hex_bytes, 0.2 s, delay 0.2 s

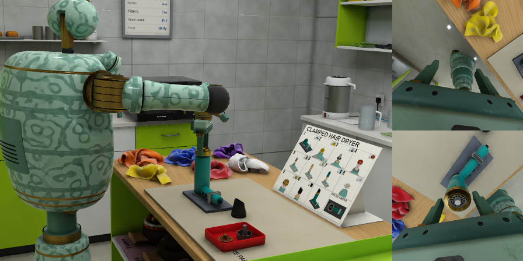R 36 452 1792, 0 100 -1, -25 -1 -97, 69. L -342 360 2016, -1 100 -1, 85 0 -53, 86. Base. Camera 647, 1 21 98, 100 -3 0

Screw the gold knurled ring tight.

8077FE8007F88052E95F680080080080080080038D800800800
